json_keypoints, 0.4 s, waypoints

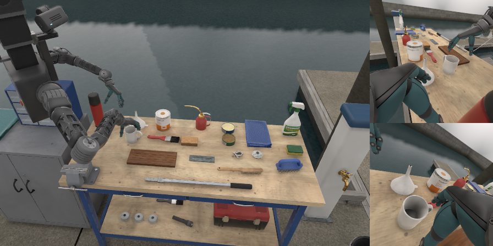R 383 -270 1030, -1 7 -100, 99 10 0, 96, tips 15 -12 123, 21 106 124, 4 106 125, -13 107 122. L 430 47 1041, -52 -32 -79, -62 78 9, 96, tips 15 12 123, 21 -106 124, 4 -106 125, -13 -107 122. Base. Camera -130 -1511 2163, 47 61 -64, 79 -61 0
{"right": {"points": [384.7, -278.1, 1149.2, 325.8, -275.7, 1029.7, 441.2, -264.0, 1029.3], "thumb": [14.9, -12.0, 123.1], "index": [21.1, 105.6, 124.2], "middle": [3.9, 106.3, 125.3], "ring": [-12.5, 106.7, 121.6]}, "left": {"points": [492.0, 85.2, 1135.8, 393.9, 92.5, 1045.9, 465.5, 1.8, 1035.3], "thumb": [15.1, 12.0, 123.1], "index": [21.1, -105.7, 124.2], "middle": [4.0, -106.3, 125.3], "ring": [-12.5, -106.8, 121.6]}, "base": [0.0, 0.0, 0.000]}

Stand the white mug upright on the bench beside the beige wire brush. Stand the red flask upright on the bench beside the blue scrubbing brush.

{"right": {"points": [408.4, -244.5, 1153.0, 349.4, -242.6, 1033.5, 464.7, -229.9, 1033.1]}, "left": {"points": [482.5, 116.9, 1091.6, 379.6, 131.7, 1008.2, 432.5, 28.6, 1005.2]}}
